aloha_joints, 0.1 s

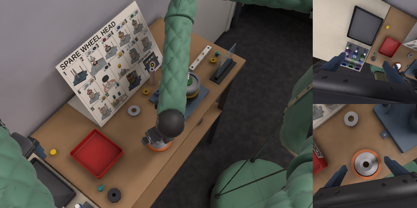R joints 86 -1 -112 108 -113 87 145, 536 221 906, 30 -17 -94, -50 -86 0, 110. L joints -30 117 20 101 111 -73 20, 708 594 1185, 0 0 -100, 0 -100 0, 110. Torso joints 776. Camera 298 659 1903, 26 -47 -84, -88 -47 -1
[-0.529, 2.045, 0.351, 1.764, 1.934, -1.279, 0.347, 1.00, 1.509, -0.020, -1.952, 1.893, -1.978, 1.515, 2.528, 1.00, 0.776]

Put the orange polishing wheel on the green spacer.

[-0.528, 2.045, 0.351, 1.764, 1.935, -1.281, 0.346, 1.00, 1.504, -0.024, -1.966, 1.885, -1.986, 1.503, 2.531, 1.00, 0.775]
